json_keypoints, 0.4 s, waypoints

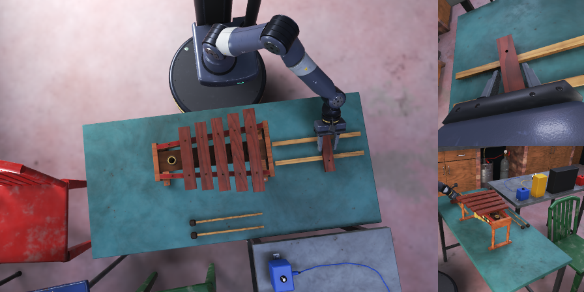R 535 384 31, 76 0 -65, 0 -100 0, 50. Base. Camera 614 -73 1306, -11 2 -99, 12 99 0
{"arm": {"points": [443.2, 383.9, 108.9, 534.8, 418.5, 31.2, 534.5, 349.0, 31.0]}, "base": [0.0, 0.0, 0.000]}

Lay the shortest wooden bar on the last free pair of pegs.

{"arm": {"points": [443.4, 384.4, 109.4, 534.9, 399.1, 31.7, 534.8, 369.6, 31.6]}}
